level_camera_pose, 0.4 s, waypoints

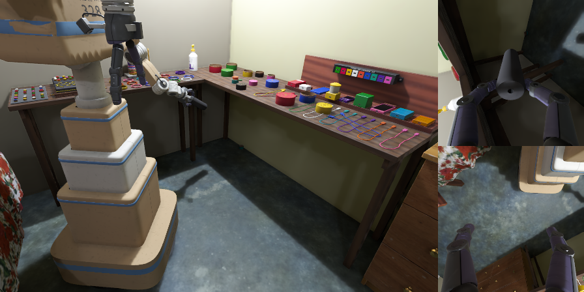R -195 154 537, 0 100 0, 7 0 100, 126, tips 0 -74 146, 0 74 147. L -167 503 1507, 36 52 77, -33 85 -42, 43, tips 0 30 146, 0 -29 146. Base. Camera 1142, 1 49 87, 100 -3 0
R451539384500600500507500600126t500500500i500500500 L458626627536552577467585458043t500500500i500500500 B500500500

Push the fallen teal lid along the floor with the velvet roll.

R451563384 L458650626536552577467585458028t500480494i500530489
